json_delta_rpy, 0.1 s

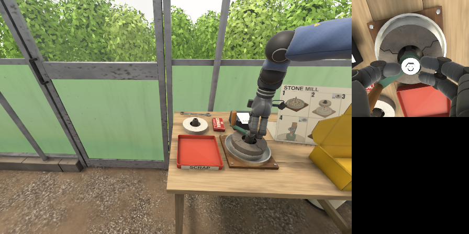R 690 -272 925, 0 0 -100, -98 18 0, 30, tips 0 -27 159, 15 25 160, -15 26 160. Base. Head 7 32. Camera 144 5 1332, 84 10 -54, 12 -99 0

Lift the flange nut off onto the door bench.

{"arm": {"position": {"x": -0.3, "y": 0.4, "z": 0.0}, "rotation": {"roll": 0.0, "pitch": -0.2, "yaw": -10.7}}}
